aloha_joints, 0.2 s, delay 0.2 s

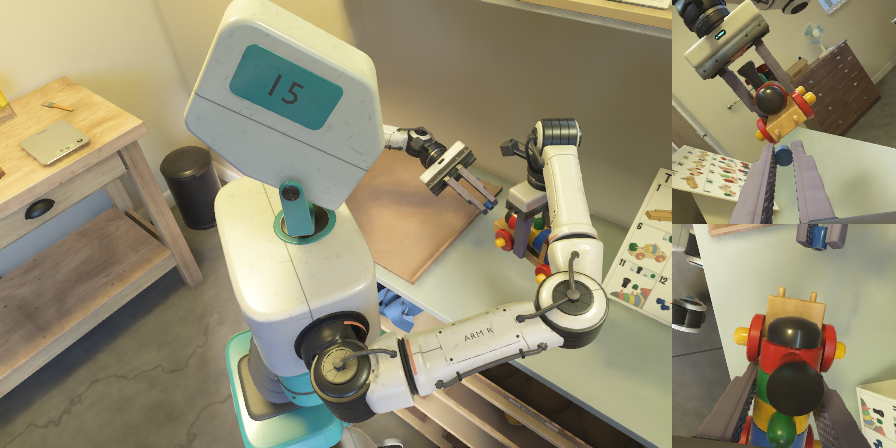R joints 100 12 -82 75 -83 103 -36, 499 -35 205, 0 0 -100, 99 17 0, 52. L joints 62 64 -76 98 -9 47 -131, 488 111 195, 17 -98 -6, -86 -12 -49, 17. Torso joints 315. Base. Camera -5 -581 987, 15 69 -70, 94 -32 -12
[1.075, 1.114, -1.333, 1.702, -0.155, 0.819, -2.280, 0.14, 1.747, 0.215, -1.424, 1.303, -1.453, 1.794, -0.628, 0.40, 0.315, 0.000, 0.000, 0.000]

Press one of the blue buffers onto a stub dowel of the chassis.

[1.037, 1.053, -1.301, 1.711, -0.120, 0.768, -2.320, 0.00, 1.750, 0.212, -1.424, 1.302, -1.453, 1.797, -0.626, 0.32, 0.315, 0.000, 0.000, 0.000]
